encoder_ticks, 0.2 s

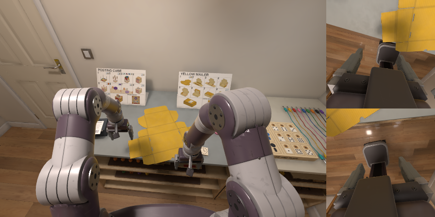R joints -15 14 26 123 0 17 15, 329 -119 183, 0 0 -100, 0 -100 0, 94. L joints 4 32 17 92 0 39 -4, 483 217 201, 0 0 -100, 0 -100 0, 94. Torso joints 777. Base. Camera 24 -2 857, 72 -1 -69, -1 -100 0
1881,2203,2342,3453,2047,2243,2215,94,2093,2408,2247,3093,2049,2493,2003,94,777,0,0,2048

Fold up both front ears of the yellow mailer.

1880,2202,2342,3454,2047,2242,2217,94,2093,2407,2247,3093,2049,2493,2003,94,777,11,-50,2102
